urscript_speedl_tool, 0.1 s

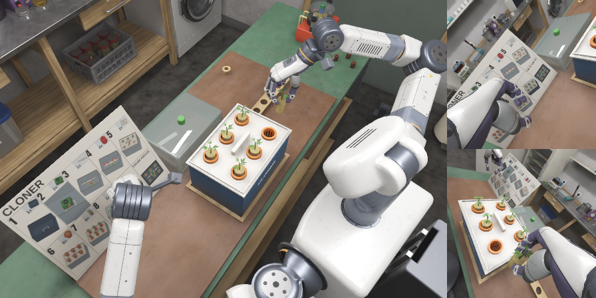R 170 761 712, 1 99 -17, -100 1 -3, 21, tips 15 27 125, 24 62 126, 6 63 125, -10 41 59, -22 40 54. L -223 804 388, 1 100 -2, 52 -3 -85, 28, tips 15 -25 125, 23 -69 125, 7 -68 125, -10 -40 66, -21 -39 59. Base. Camera 1022, 0 82 57, 100 1 0

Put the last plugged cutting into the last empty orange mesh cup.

speedl(in_tool([0.157, 0.098, -0.003, 0.05, -0.01, -0.17]), a=5) # right
rq_move(239) # right
set_thumb([0.000, 0.000, 0.000]) # right
set_index([0.000, 0.000, 0.000]) # right
set_middle([0.000, 0.000, 0.000]) # right
set_ring([0.000, 0.000, 0.000]) # right
set_little([0.000, 0.000, 0.000]) # right
speedl(in_tool([0.000, 0.000, 0.000, 0.00, 0.00, 0.00]), a=5) # left
rq_move(180) # left
set_thumb([0.000, 0.000, 0.000]) # left
set_index([0.000, 0.000, 0.000]) # left
set_middle([0.000, 0.000, 0.000]) # left
set_ring([0.000, 0.000, 0.000]) # left
set_little([0.000, 0.000, 0.000]) # left
set_base([0.000, 0.000, 0.00])
